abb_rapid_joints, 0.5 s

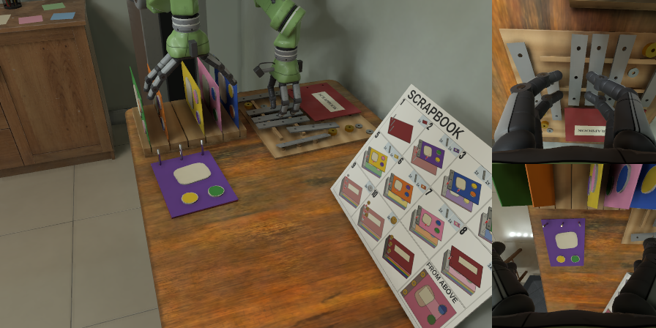R joints 12 4 59 51 60 -149 -27, 543 -300 202, 0 -1 -100, 26 97 -1, 126, tips 18 -101 127, 18 102 129, -18 101 130, -18 -100 130. L joints -24 21 38 29 33 -106 40, 567 -20 73, 1 0 -100, -95 30 -1, 35, tips 18 26 146, 18 -26 146, -18 -26 147, -18 26 146. Torso joints 746. Base. Camera 1350 -750 654, -64 49 -59, 61 79 0
T_ROB_R: MoveAbsJ [12.2,3.7,58.8,50.6,60.0,-148.6,-26.7], vmax, fine, tool0;
T_ROB_R: g_MoveTo 126.1;
T_ROB_R: Set_thumb [18.4,-100.5,127.3];
T_ROB_R: Set_index [18.4,101.6,129.0];
T_ROB_R: Set_middle [-18.4,100.7,129.6];
T_ROB_R: Set_ring [-18.4,-99.7,130.3];
T_ROB_L: MoveAbsJ [-24.1,21.3,38.2,28.8,33.5,-106.0,40.5], vmax, fine, tool0;
T_ROB_L: g_MoveTo 35.2;
T_ROB_L: Set_thumb [18.4,25.6,146.4];
T_ROB_L: Set_index [18.4,-25.6,146.3];
T_ROB_L: Set_middle [-18.4,-25.8,146.6];
T_ROB_L: Set_ring [-18.4,26.1,146.4];
Set_torso [746.1];
Set_base [0.0,0.0,0.0];

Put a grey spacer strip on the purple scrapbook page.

T_ROB_R: MoveAbsJ [12.2,3.8,58.2,50.8,59.7,-148.1,-27.0], vmax, fine, tool0;
T_ROB_R: Set_thumb [18.4,-101.3,126.5];
T_ROB_R: Set_index [18.4,102.4,128.2];
T_ROB_R: Set_middle [-18.4,102.1,128.3];
T_ROB_R: Set_ring [-18.4,-101.9,128.3];
T_ROB_L: MoveAbsJ [-25.4,-7.0,57.4,45.9,39.5,-117.8,47.8], vmax, fine, tool0;
T_ROB_L: g_MoveTo 39.4;
T_ROB_L: Set_thumb [18.4,27.5,146.4];
T_ROB_L: Set_index [18.4,-26.8,146.3];
T_ROB_L: Set_middle [-18.4,-27.7,146.6];
T_ROB_L: Set_ring [-18.4,28.0,146.4];
Set_torso [748.5];
Set_base [0.2,0.0,0.0];
